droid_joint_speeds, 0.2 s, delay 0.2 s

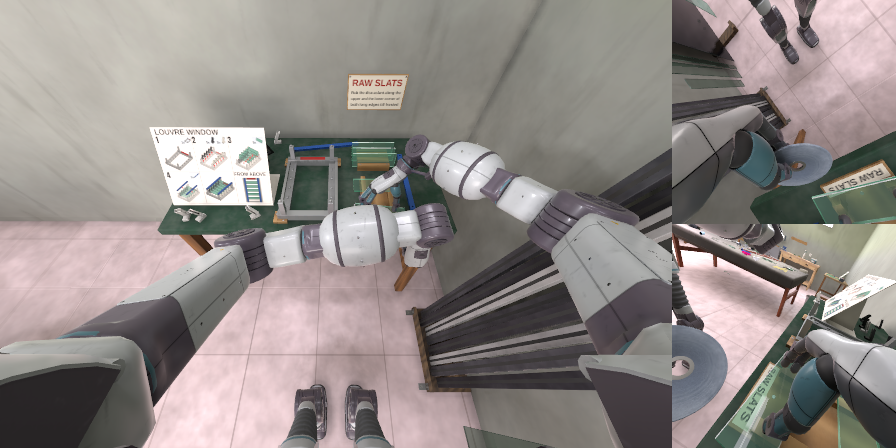R joints 69 36 -75 66 110 -74 -73, 676 -172 49, -20 0 -98, -10 99 2, 88, tips 25 3 153, 33 112 155, 9 110 152. L joints 57 5 -80 100 35 -88 -95, 509 -246 75, 77 -16 -62, 64 12 76, 0, tips 20 -46 153, 34 -65 155, 10 -64 152. Torso joints 556. Base. Head 0 54. Camera 112 2 726, 58 0 -81, 0 -100 0

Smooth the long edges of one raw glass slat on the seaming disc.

[0.00, 0.01, 0.00, 0.01, 0.00, 0.00, 0.00, 0.28, 0.000, 0.000, 0.000, 0.000, 0.000, 0.000, 0.000, 0.000, 0.000, 0.07, 0.13, -0.22, -0.08, 0.10, 0.05, -0.47, 1.00, 0.000, 0.000, 0.000, 0.000, 0.000, 0.000, 0.000, 0.000, 0.000, 0.000, 0.000, 0.000, 0.00, 0.00, 0.00]
